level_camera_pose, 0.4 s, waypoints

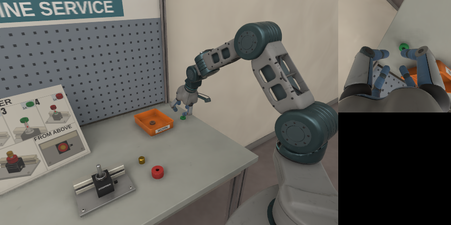R 49 456 910, -23 85 48, -91 0 -42, 46, tips 0 -33 158, 35 0 158, 0 32 157, -32 0 157. Base. Camera 515, -2 47 88, 100 4 0
R512614477477585548409500458046t500500500i500500500m500500500r500500500 B500500500

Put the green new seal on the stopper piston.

R514616475488596524409499458047i498500500
